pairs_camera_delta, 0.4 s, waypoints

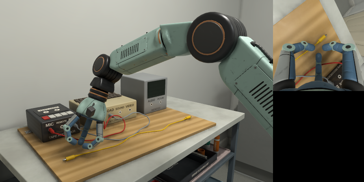R -173 166 717, -34 94 -8, -87 -28 41, 23, tips 0 -19 132, 17 10 132, -17 10 133. Base. Camera 1256, 0 -97 -24

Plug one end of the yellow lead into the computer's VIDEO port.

position x=-16 y=+24 z=-14 rotation rx=+0.0 ry=+1.3 rz=+0.3 grip=-1 thumb thumb_x=+0 thumb_y=+0 thumb_z=+0 index index_x=+0 index_y=+0 index_z=+0 middle middle_x=+0 middle_y=+0 middle_z=+0 | base forward=+0 left=+0 turn_left=+0.0
